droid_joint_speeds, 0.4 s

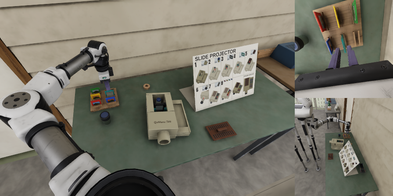R joints -40 95 94 78 -95 -87 54, 844 17 100, 0 1 -100, 100 -2 0, 20. Torso joints 630. Base. Camera 245 -24 620, 64 -20 -74, -30 -95 0

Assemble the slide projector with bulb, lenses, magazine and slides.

[0.00, -0.01, 0.00, 0.00, 0.01, 0.00, 0.00, 0.82, 0.000, 0.000, 0.000, 0.000]
